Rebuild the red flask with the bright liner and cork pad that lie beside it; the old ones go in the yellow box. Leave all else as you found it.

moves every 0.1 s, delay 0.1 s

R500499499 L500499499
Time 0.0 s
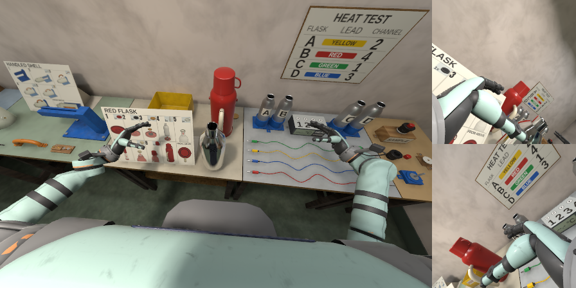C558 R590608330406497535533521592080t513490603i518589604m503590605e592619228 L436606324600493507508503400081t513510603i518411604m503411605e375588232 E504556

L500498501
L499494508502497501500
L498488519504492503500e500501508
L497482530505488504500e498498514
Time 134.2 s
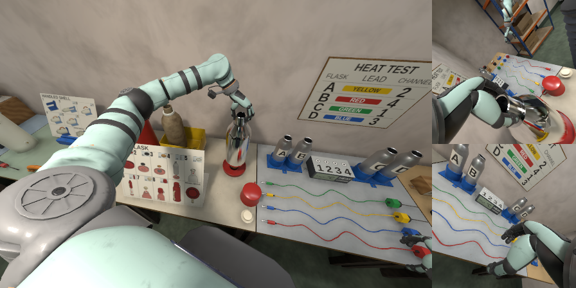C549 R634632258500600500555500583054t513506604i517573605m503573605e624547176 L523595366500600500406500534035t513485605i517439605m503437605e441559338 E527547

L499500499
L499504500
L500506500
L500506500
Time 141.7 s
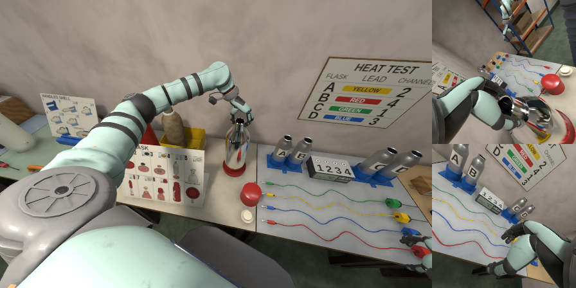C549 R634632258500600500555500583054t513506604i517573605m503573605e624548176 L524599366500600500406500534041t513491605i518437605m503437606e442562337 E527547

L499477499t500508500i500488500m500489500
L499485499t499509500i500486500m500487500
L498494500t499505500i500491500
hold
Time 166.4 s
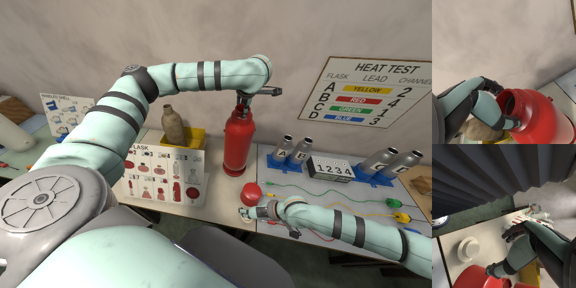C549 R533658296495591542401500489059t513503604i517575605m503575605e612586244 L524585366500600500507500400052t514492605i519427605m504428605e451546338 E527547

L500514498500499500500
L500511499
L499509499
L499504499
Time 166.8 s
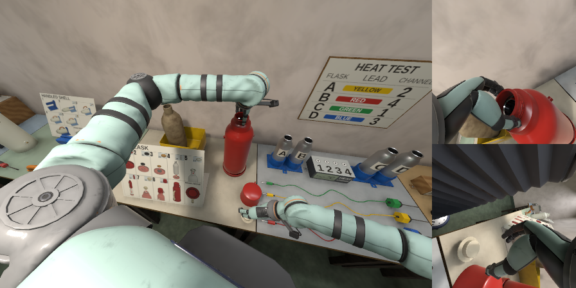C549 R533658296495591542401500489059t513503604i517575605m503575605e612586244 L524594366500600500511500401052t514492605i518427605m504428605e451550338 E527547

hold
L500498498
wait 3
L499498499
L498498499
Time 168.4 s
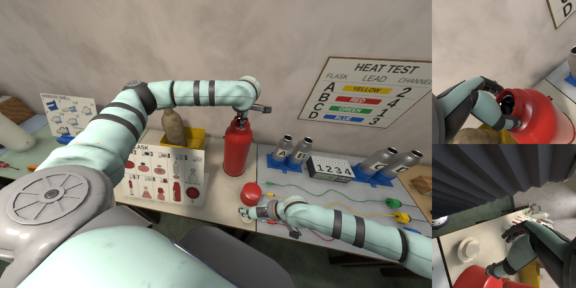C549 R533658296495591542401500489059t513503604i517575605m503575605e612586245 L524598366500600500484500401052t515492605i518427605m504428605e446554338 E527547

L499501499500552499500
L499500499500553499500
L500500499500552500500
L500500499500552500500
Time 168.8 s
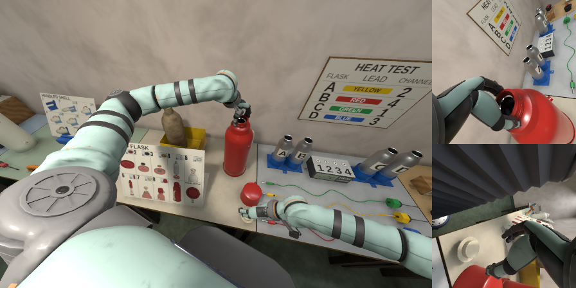C549 R533658296495591542401500489059t513503604i517575605m503575605e613586245 L524598366499600500419499442052t513492605i518427605m504428605e434560336 E527547

L500500499499552499500
L500500499499553499500
L500500499500553500500
L500499498500552500500
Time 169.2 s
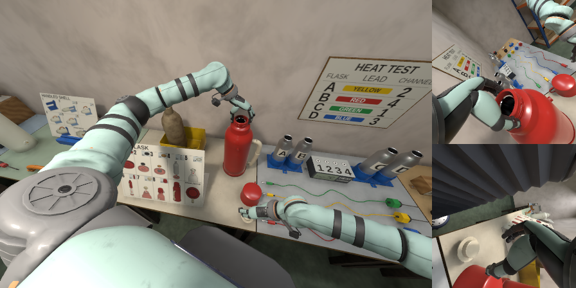C549 R533658296496591542401500489059t513503604i517575605m503575605e613586245 L524598366500600500402500518052t513492605i518427605m504428605e438564336 E527547

L500499498500552500500
L500499498500551500500
L500499498500543500500
L500499498500532501500
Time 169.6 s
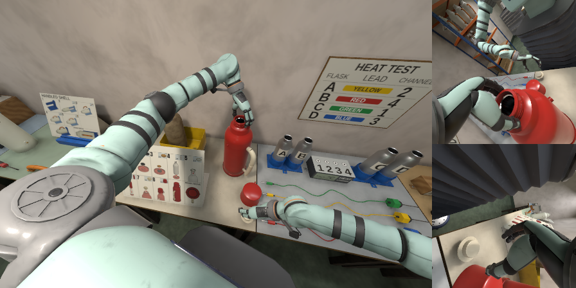C549 R533658296495591542401500489059t513503604i517575605m503575605e612587245 L524598366501600500435500576052t512492604i518427605m504428605e458561337 E527547

L500499497501518501500
hold
hold
hold
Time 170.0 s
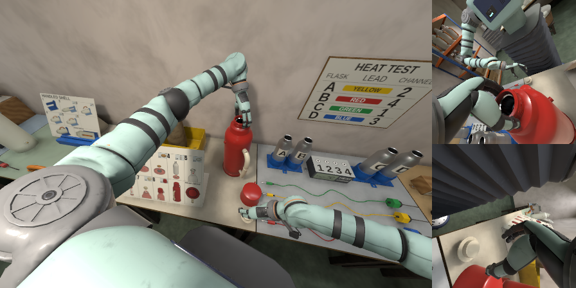C549 R533658296495591542401500489059t513503604i517575605m503575605e612587245 L524598366500600501461499592052t512492604i518427605m504428605e468558336 E527547

L499499498499500500500t503462490i498526496m501514497
L500498498t501486499i499509500m501505500
Lt500501500i500499500m500499500
L500497497500498500500t500501500
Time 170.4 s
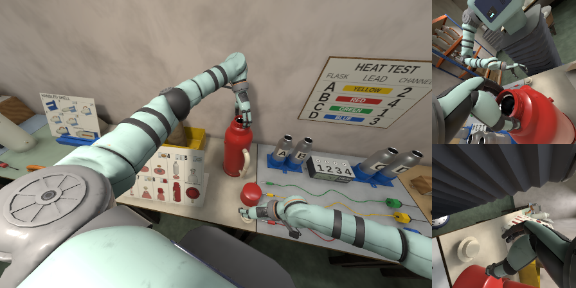C549 R533658296495591542401500489059t513503604i517575605m503575605e612587244 L524598366500600500461500592054t512494605i518427605m504427606e469558335 E527547

L499497497500489500500t500501500i500498500m500498500
L499498498500478500500i500498500m500497500
L498498498500466500500t501503499i500494500m500494500
L498498499500457500500t501510499i500490500m500490500
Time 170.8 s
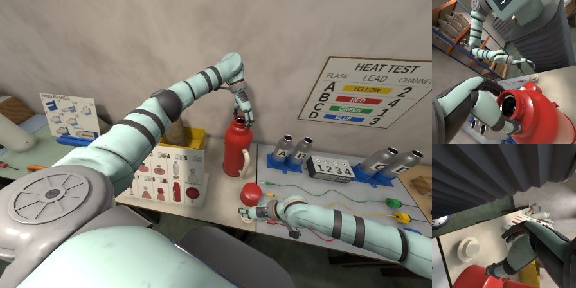C549 R533658296495591542401500489059t513503604i517575605m503575605e612587244 L524598366499600500446500584059t512497604i518425605m504425606e463560336 E527547

L498499499500454499500t501510499
L499499499500454499500t500504500i500497499m500497499
L500498498500453499500t500499501i499502500m500501500
L500498498500453499500t500497501i500503500m500503500
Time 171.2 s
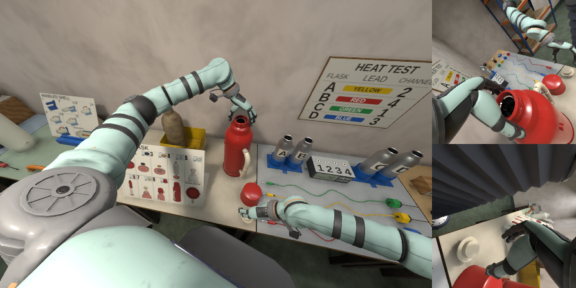C549 R533658296495591542401500489059t513503604i517575605m503575605e613587245 L524598366499600500402499522076t513505604i518416605m504417605e443564337 E527547

L500499499500454499500i500503500
L500499499500454499500t500498500e489491499
L500499498500453500500
L500499498500453500500
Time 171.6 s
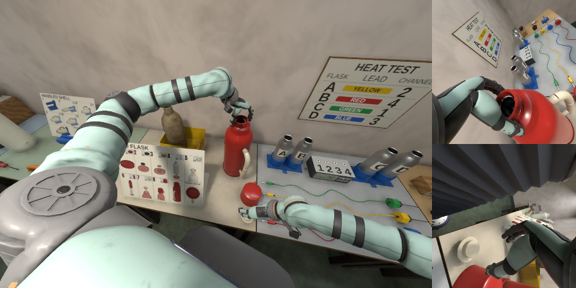C549 R533658296495591542401500489059t513503604i517575605m503575605e613586245 L524598366499600499412499452070t513502604i518419605m504419605e433560336 E527547

L501498498501454500500
L501498499501453500500
L500498499500453500500
L500498499500455501500
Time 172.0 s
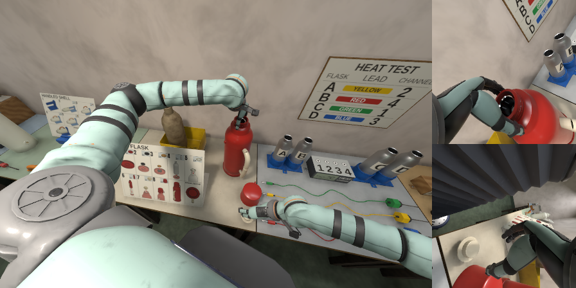C549 R533658296495591542401500489059t513503604i517575605m503575605e613586245 L524598366501600499466500406070t513502604i518419605m504419605e439555337 E527547

L500498499501462501500
L500498499501472501500
L499498499500485502500
L499498499500495501500
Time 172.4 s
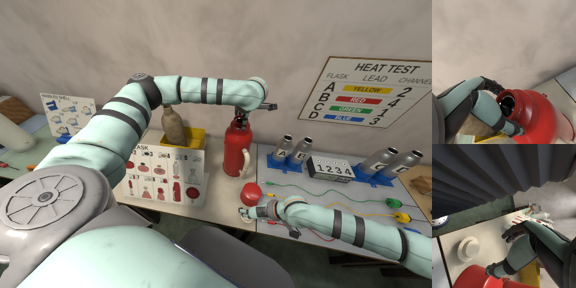C549 R533658296495591542401500489059t513503604i517575605m503575605e612586245 L524598366501600500516500401070t513502604i518419605m504419605e451550338 E527547

hold
hold
hold
Lt500497500i500503500m500502500
Lt500494500i500505500m500505500
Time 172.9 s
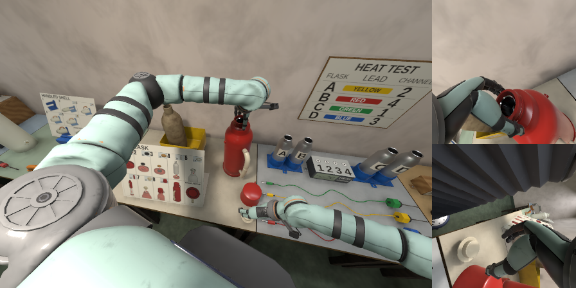C549 R533658296495591542401500489059t513503604i517575605m503575605e612586245 L524598366500600500518500402070t513502604i518419605m504419605e453549338 E527547

Li500505500
Lt500495500i500505500m500505500
Lt500495500i500505500m500505500
Lt500495500i500505500m500505500
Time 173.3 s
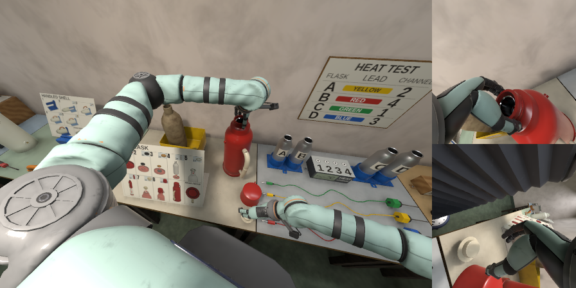C549 R533658296495591542401500489059t513503604i517575605m503575605e612586245 L524598366500600500518500402058t513495604i518425605m504425605e453549338 E527547

Lt500499500i499500500m500502500
Lt501482499i499512500m500505499
Lt503464493i499524497m500511498
Lt505452483i499533492m500517496
hold
L499500498t505453482i500534491m500518496
L499502499500502500500
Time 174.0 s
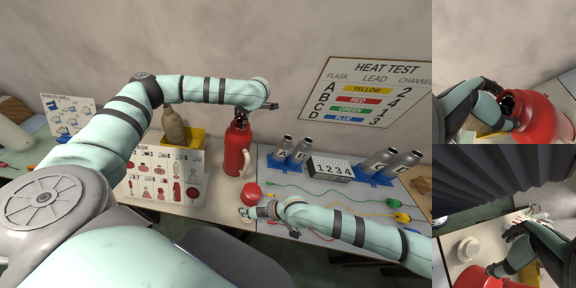C549 R533658296495591542401500489059t513503604i517575605m503575605e612586245 L524598366500600500517500402052t513492605i517427605m503427605e453549338 E527547

L499502499500511500500
L500502499500522500500
L500503499500533500500
L499503499499542500500
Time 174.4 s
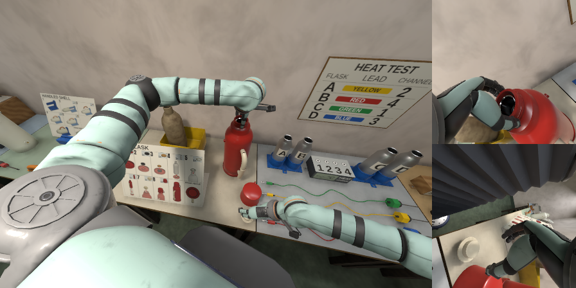C549 R533658296495591542401500489059t513503604i517575605m503575605e612587245 L524598366500600500500500400051t512492604i520428605m503428605e449552339 E527547

L499502499499546500500
L500502499500547500500
L500502499500547499500
L500502498500547499500
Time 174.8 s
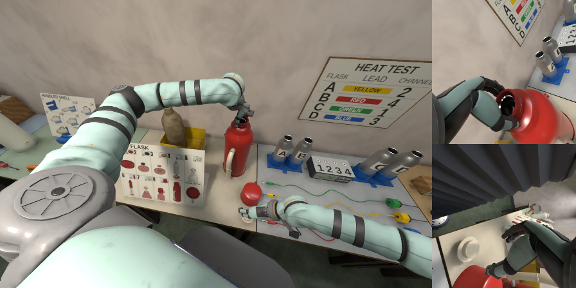C549 R533658296495591542401500489059t513503604i517575605m503575605e613586245 L524598366499600500445499416051t512492604i520428605m503428605e436557337 E527547

L499502499500547500500
L500502499499547500500
L500501499499547499500
L500501499500547499500
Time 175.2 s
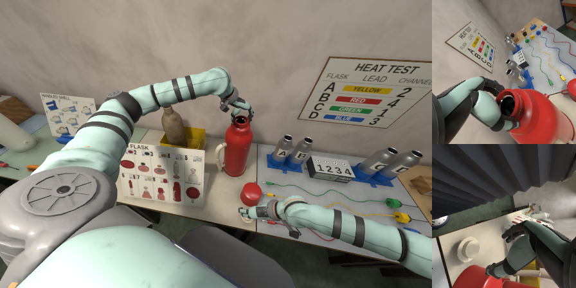C549 R533658296495591542401500489059t513503604i517575605m503575605e613586245 L524598366499600500402499482051t511492604i520428605m503428605e434561336 E527547

L500501498500546500500
L500501498500545500500
L500501498500538500500t508453482i497534491m501517496
L501501498500528500500
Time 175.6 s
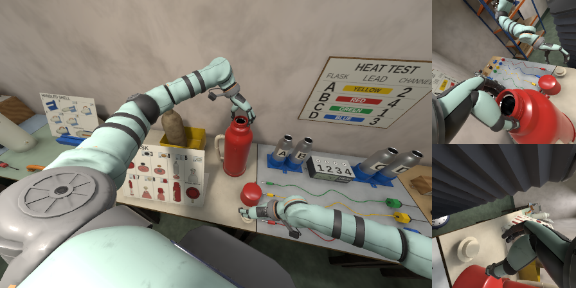C549 R533658296495591542401500489059t513503604i517575605m503575605e613586245 L524598366500600500413500550051t511492604i520428605m503428605e447563337 E527547

L500500498500516500500
hold
hold
hold
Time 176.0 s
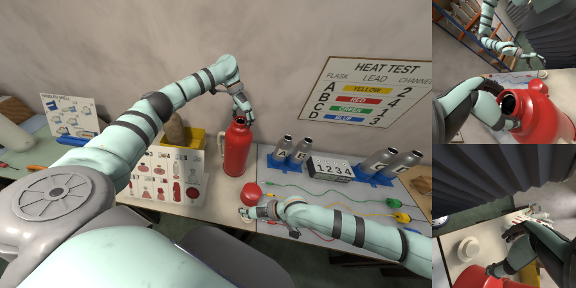C549 R533658296495591542401500489059t513503604i517575605m503575605e612587245 L524598366500600500430500571051t514492604i519428605m503429605e455561337 E527547

Lt502474495i498518498m501508499
L499499498t500501500i500501500m500501500
Li500499500m500499500
L500498498500498500500t500501500i501498500m500498500
L499498498500489500500t501500500i500498500m500498500
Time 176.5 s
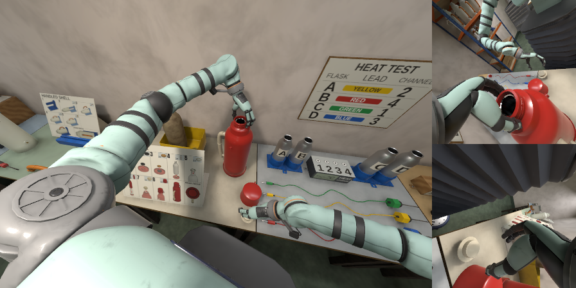C549 R533658296495591542401500489059t513503604i517575605m503575605e612586245 L524598366500600500430500571055t513495604i519427605m503428605e455562337 E527547

L499498498500478500500t501501500i500497500m500497500
L499498498500467500500t501508499i500493500m500492500
L499498498500458500500t500511499i499490500m500489500
L499498499500454499500t499507500i499494500m500493500
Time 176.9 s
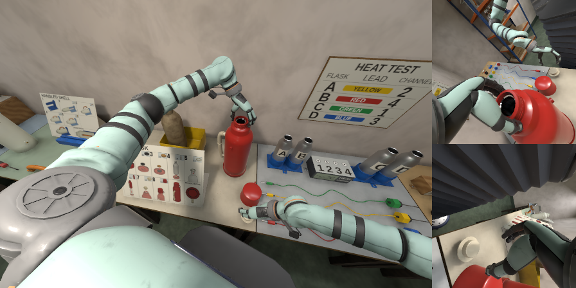C549 R533658296495591542401500489059t513503604i517575605m503575605e612586244 L524598365499600500411499545063t514498604i519422605m503423605e446563337 E527547

L500499499500454499500t499501501i499499500m500499500
L500499498500454499500t499497501i499503500m500503500
L500498498500454499500i500503500
L501498498500454500500i500502500e500491501
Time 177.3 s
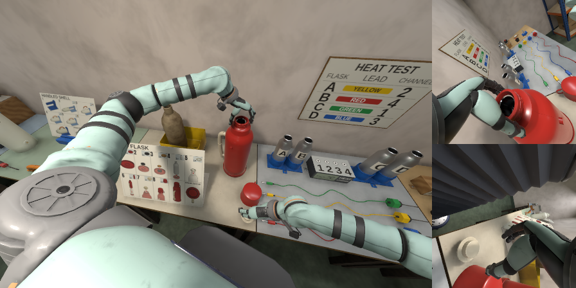C549 R533658296495591542401500489059t513503604i517575605m503575605e613586245 L524598366499600500403499476074t513504604i518418605m503418605e433559336 E527547

L501499499500454500500
L500499499500454500500
L500498499500454500500
L500498499501453501500
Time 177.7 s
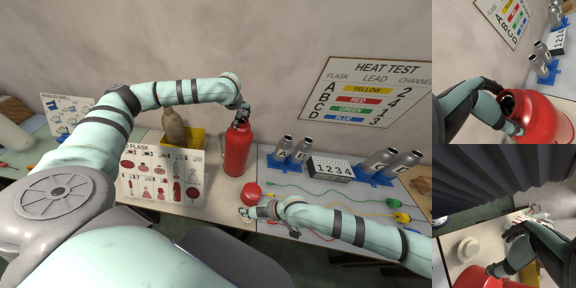C549 R533658296495591542401500489059t513503604i517575605m503575605e613586245 L524598365500600499442499419071t513503605i518419605m503419605e436555337 E527547

L501498499501455501500
L501498499501463501500
L500498499500472501500
L499498499500484501500
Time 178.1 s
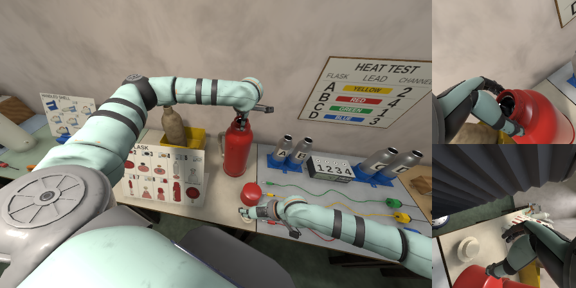C549 R533658296495591542401500489059t513503604i517575605m503575605e612586245 L524598366501600500503500400071t513503605i518419605m503419605e449550338 E527547

hold
hold
L499498498
hold
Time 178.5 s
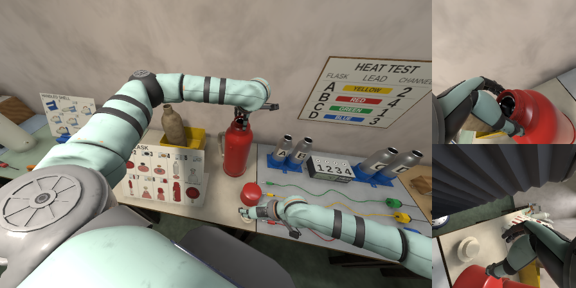C549 R533658296495591542401500489059t513503604i517575605m503575605e612586245 L524598366500600500518500402071t513503605i518419605m503419605e453548338 E527547

Lt500496500i500505500m500505500
hold
Lt500496500i500504500m500505500
Lt500496500i500505500m500505500
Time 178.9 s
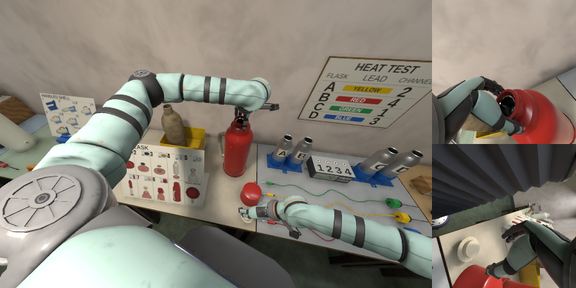C549 R533658296495591542401500489059t513503604i517575605m503575605e612586245 L524598365500600500517500402064t513500605i518423605m503423605e453548338 E527547

Lt500496500m500505500
Li500499500m500505500
Lt500496500i500499500m500499500
Lt500492500i500507500m500503500
Lt501473496i499519498m500510498
Lt503458488i499530494m500517496
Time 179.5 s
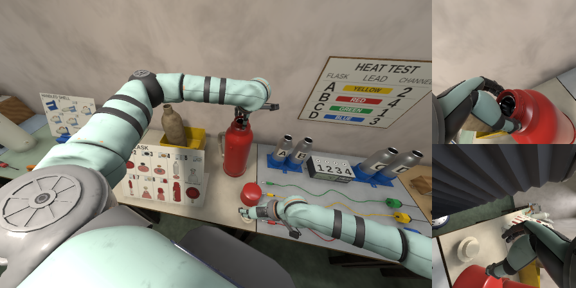C549 R533658296495591542401500489059t513503604i517575605m503575605e612586245 L524598365500600500517500402056t513494605i518426605m503426605e453548338 E527547

L499500499t504454485i499532493m501518496
L499502499t505453483i499534491m501520495
L500502499500506500500
L500502499500516500500
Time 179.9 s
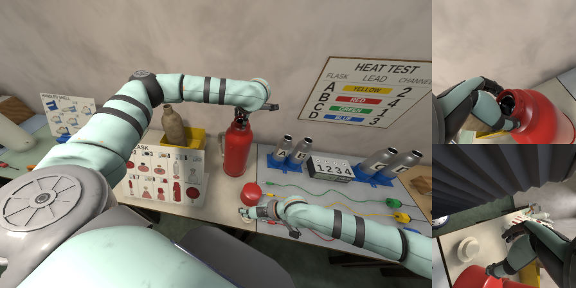C549 R533658296495591542401500489059t513503604i517575605m503575605e612586245 L524598366500600500516500401051t513492605i517428605m503428605e453548339 E527547

L499503499500528500500
L499503499499539500500
L499502499499545500500
L499502499500547500500
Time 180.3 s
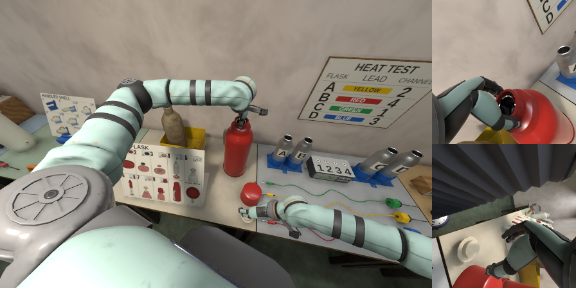C549 R533658296495591542401500489059t513503604i517575605m503575605e613586245 L524598366500600500477499403051t513492605i516428605m502429605e444553338 E527547

L499502499500547499500
L499502499500547499500t503453483m502519496
L499502499500547499500
L500502499500546499500
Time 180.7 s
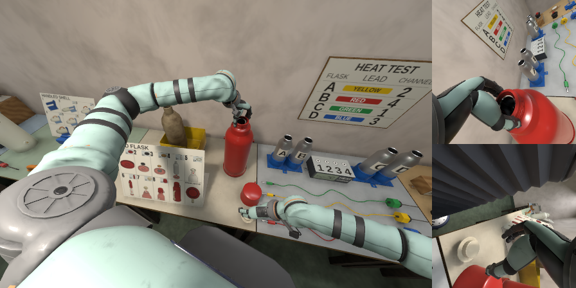C549 R533658296495591542401500489059t513503604i517575605m503575605e613586245 L524598366499600500414499449051t513492605i516428605m502429605e433557336 E527547

L500502499500546500500
L500501499500547500500
L500501499500547500500
L500501499499547500500
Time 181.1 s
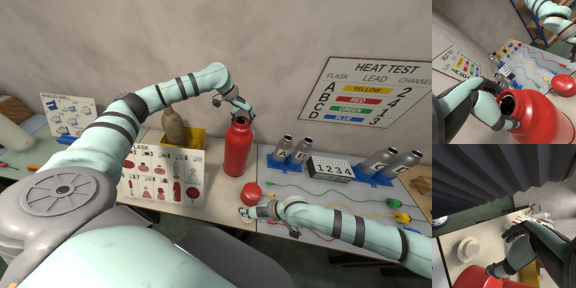C549 R533658296495591542401500489059t513503604i517575605m503575605e613586245 L524598366499600500402499518051t513492605i517428605m502428605e438561336 E527547

L500501498499542500500t503453483
L500501498500533499500
L499500499500522500500
L499500499500510500500
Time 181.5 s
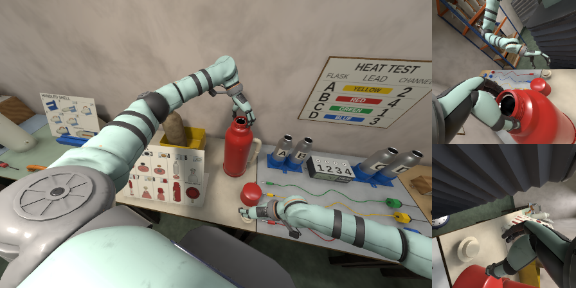C549 R533658296495591542401500489059t513503604i517575605m503575605e612586245 L524599365500600500427500568051t511493605i517428605m503429605e452562337 E527547

hold
hold
Lt502463490i500526495m501515497
L500499498t500487499i500509500m500505500
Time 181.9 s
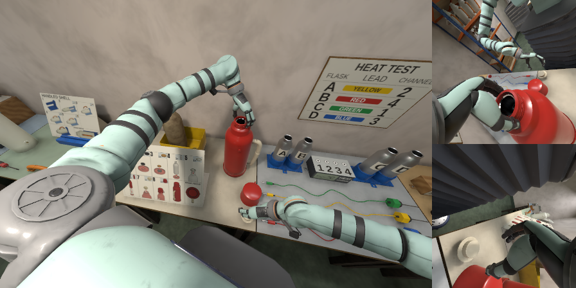C549 R533657296495591542401500489059t513503604i517575605m503575605e612586245 L524599366500600500430500572052t511493605i517428605m503429605e456561337 E527547

Lt500501500i500499500m500499500
L499498499500498500500
L499498499500489500500t501501500i499498500m500498500
L499498498500478500500t501501500i499498500m500498500
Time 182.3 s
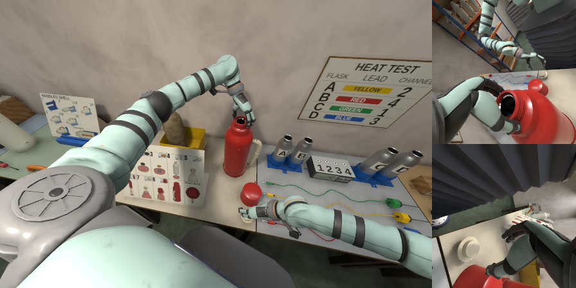C549 R533658296495591542401500489059t513503604i517575605m503575605e612586245 L524598365500600500428500569056t511496604i517426605m502427605e455561337 E527547

L499498498500466500500t501504499i500494500m500495500
L499498499500458500500t501510499i501490500m501490500
L499498499500455499500t501509500i501491500m501491500
L499498498500454499500t501504500i501497500m501495500
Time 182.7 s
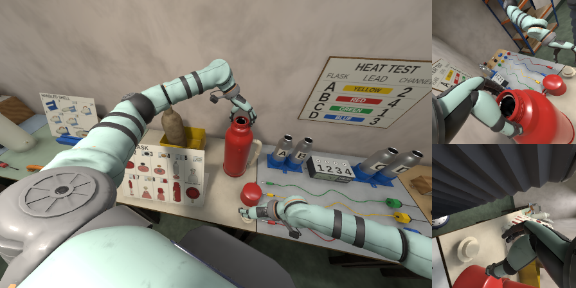C549 R533657296495591542401500489059t513503604i517575605m503575605e613586244 L524598365499600500402499521071t512502604i517418605m503419605e442562337 E527547

L500499498500454500500t501498501i500502500m500501500
L501499499500454500500i500504500m500503500
L501499499500454499500
L500498498500454500500t500499500
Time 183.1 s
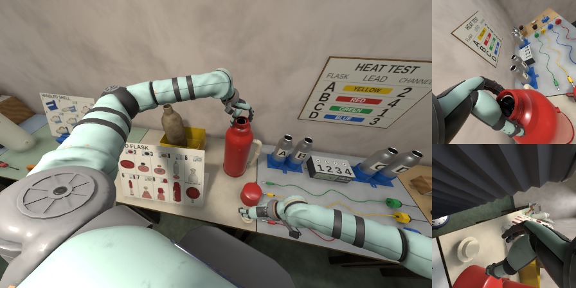C549 R533657296495591542401500489059t513503604i517575605m503575605e613586245 L524598365499600500408499460072t513503604i517418605m503418605e433557336 E527547

L500498498501454500500
L500498499501453500500
L501498499500453500500
L501498499500455501500
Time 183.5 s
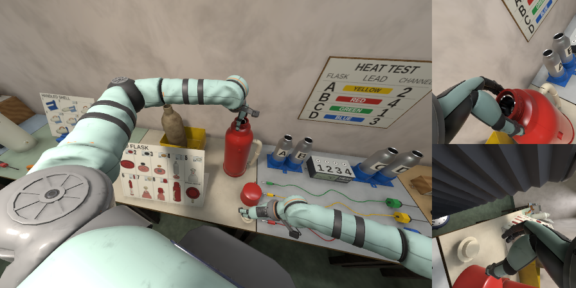C549 R533658296495591542401500489059t513503604i517575605m503575605e613586245 L524599365501600499466500406070t513502605i518420605m503419605e439552337 E527547

L500498499501463502500
L500498499501472502500
L499498499500484501500
hold
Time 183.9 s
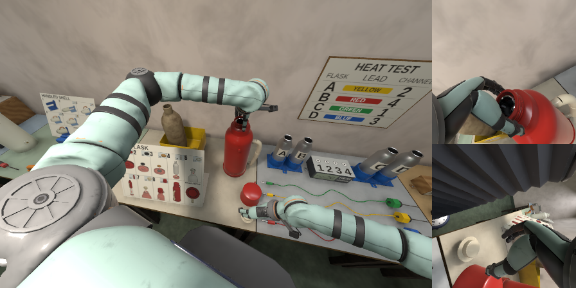C549 R533658296495591542401500489059t513503604i517575605m503575605e612586245 L524598365500600500516500401070t513502605i518420605m503419605e452547338 E527547

hold
hold
hold
Lt500495500i500505500m500505500
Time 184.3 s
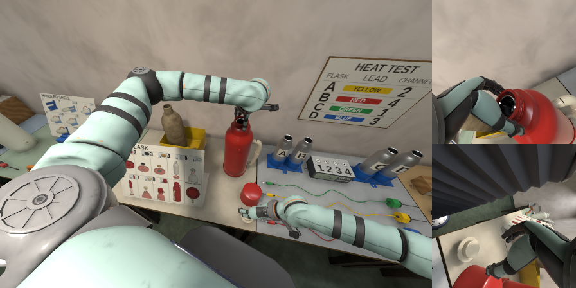C549 R533657296495591542401500489059t513503604i517575605m503575605e613586245 L524598365500600500517500401070t513502605i518420605m503419605e454546338 E527547

hold
Lt500495500i500505500m500505500
Lt500496500i500505500m500505500
Lt500496500i500505500m500505500
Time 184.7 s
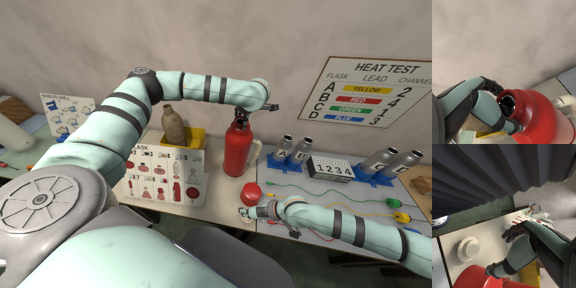C549 R533658296495591542401500489059t513503604i517575605m503575605e612586245 L524598365500600500517500401059t513497605i517425605m503425605e453546338 E527547

Lt500496500i501500500m500505500
Lt500492500i500505500m500502500
Lt501473497i499518499m500508499
Lt503457489i499530495m500515497
Lt504453485i499533493m500518496
L500499499t504453483i500534491m501519495
L500502498t504453483m501518496
L499503498500506500500
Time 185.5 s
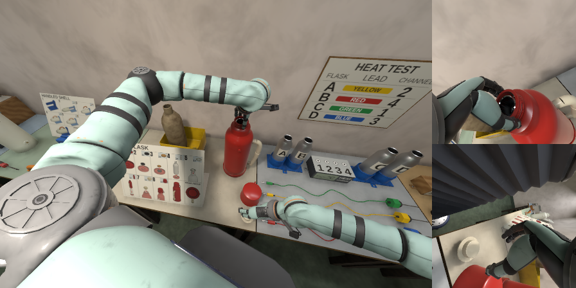C549 R533658296495591542401500489059t513503604i517575605m503575605e612586245 L524598365500600500517500401052t513492605i518428605m503428605e454546338 E527547

L500502499500517500500
L500502500500529500500
L499503499500540500500
L499502499500546500500
